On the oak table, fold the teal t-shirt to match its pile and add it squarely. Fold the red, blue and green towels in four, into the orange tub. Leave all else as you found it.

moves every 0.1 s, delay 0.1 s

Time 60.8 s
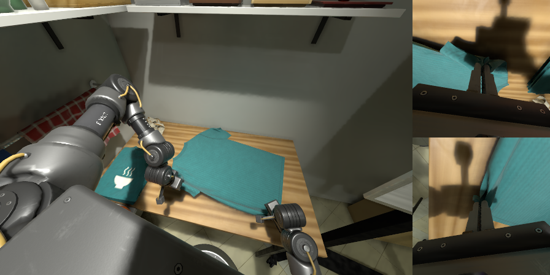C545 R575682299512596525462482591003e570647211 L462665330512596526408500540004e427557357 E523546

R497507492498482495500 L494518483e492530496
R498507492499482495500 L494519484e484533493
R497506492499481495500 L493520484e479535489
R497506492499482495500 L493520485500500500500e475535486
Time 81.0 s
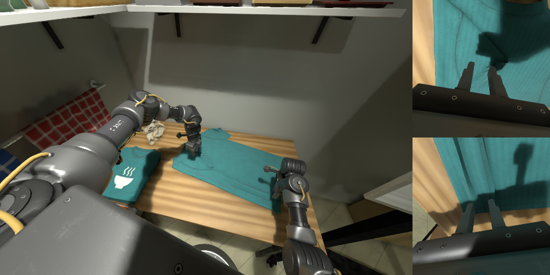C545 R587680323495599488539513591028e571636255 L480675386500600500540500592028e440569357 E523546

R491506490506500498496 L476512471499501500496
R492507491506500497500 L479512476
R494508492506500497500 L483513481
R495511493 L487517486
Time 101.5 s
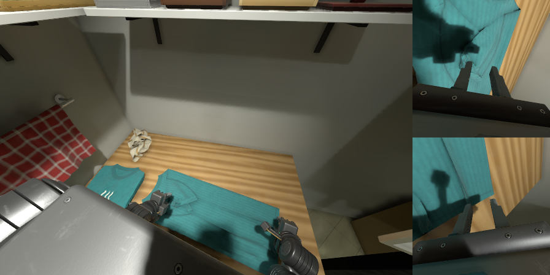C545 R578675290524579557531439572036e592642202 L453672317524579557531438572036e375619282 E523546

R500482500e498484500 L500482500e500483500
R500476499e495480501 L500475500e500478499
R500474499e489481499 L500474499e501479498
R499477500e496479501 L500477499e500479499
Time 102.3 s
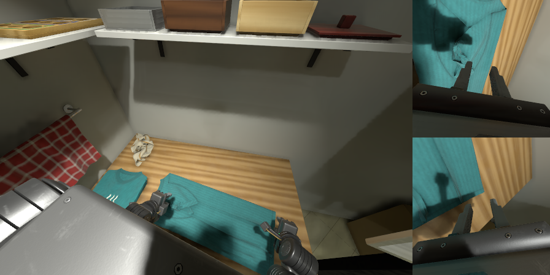C545 R578675290524579556531439572036e592642202 L453672317524579557531438572036e375619282 E523546

hold
hold
B498500502
B488500510
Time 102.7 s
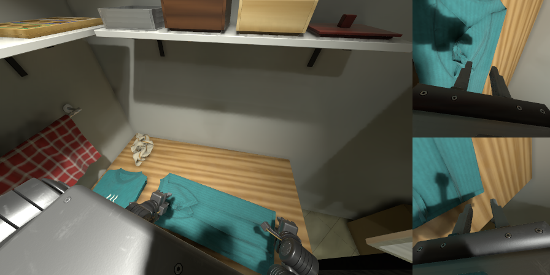C545 R578675290524579556531439572036e592642202 L453672317524579557531438572036e376619282 E523546

B473499523
R498498497 B459499535
R496496495 L496498493 B452498540
L497498495 B452498541
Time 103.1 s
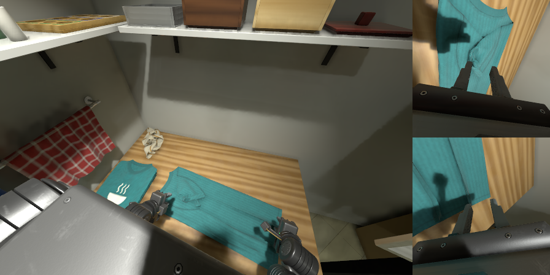C545 R578675290524579556531439573036e592642202 L453672316524579556531439573036e377619286 E523546

B461499533
B475499520
B490500510
R503503504 B499500508
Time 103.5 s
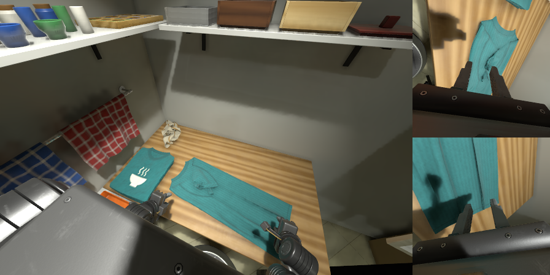C545 R578675291524579557531438572036e592642204 L453672317524578557531438572036e376619285 E523546

B501500516
L500500500 B500500529
R498498498 L498499497 B500500540
B500500549
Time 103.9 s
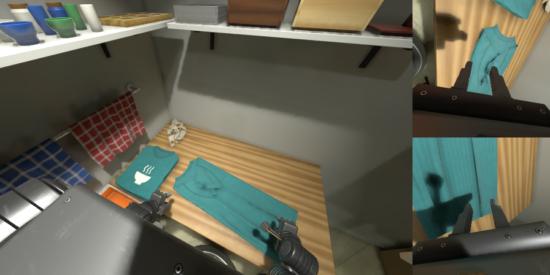C545 R578675290524579556531439573036e591642200 L453672317524579557531438572036e376619284 E523546

R500500501 B500500558
B500500566
B501500571
B500500574
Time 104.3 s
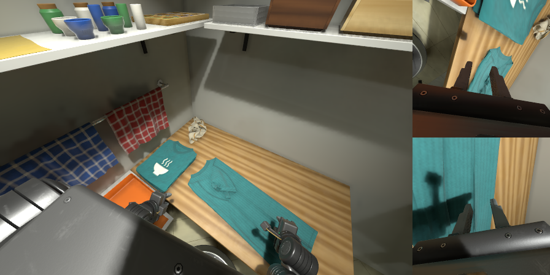C545 R578675290524579556531439572036e591642199 L453672316524579557531438572036e376619285 E523546

L499500499 B500500577
L499500499500499500500 B500500578
R500500500 B500500577
B500500576
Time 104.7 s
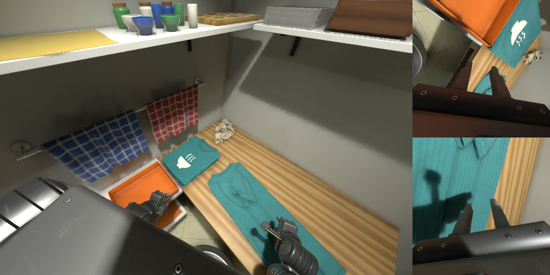C545 R578675291524579556531439572036e591642199 L453672317524579557531438573036e377619286 E523546

B500500571
B500500565
B500500558
B500500549
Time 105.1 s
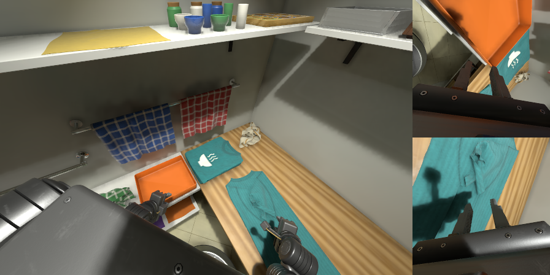C545 R578675291524579556531439572036e591642200 L453672316524579557531438573036e377619284 E523546

L501500500 B500500540
B500500531
R501500499 B500500520
L501500501500501500500
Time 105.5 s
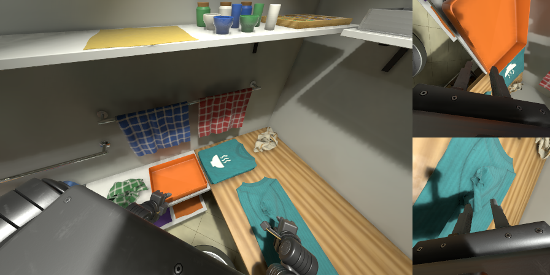C545 R578675291524579556531439572036e591642202 L453672317524579557531438573036e376619283 E523546

hold
hold
hold
hold
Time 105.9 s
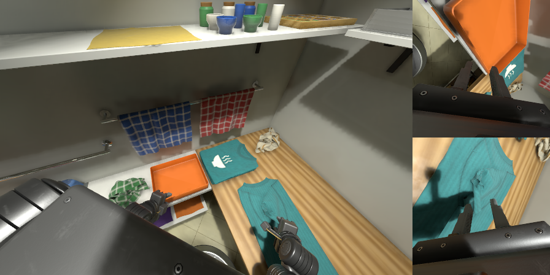C545 R578675290524579556531439572036e592642202 L453672317524579557531438572036e375619282 E523546

hold
E493502
E471508
E439516
E411524
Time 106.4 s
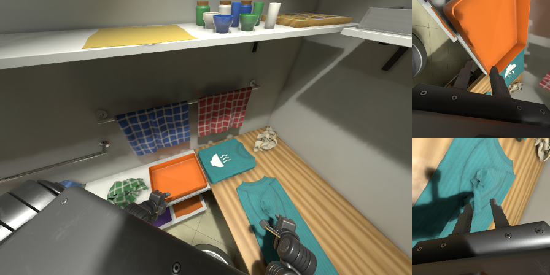C545 R576675293522579557529439573036e593642205 L450672315522579557529438573036e374618278 E521546

E399527
E407525
E435518
hold
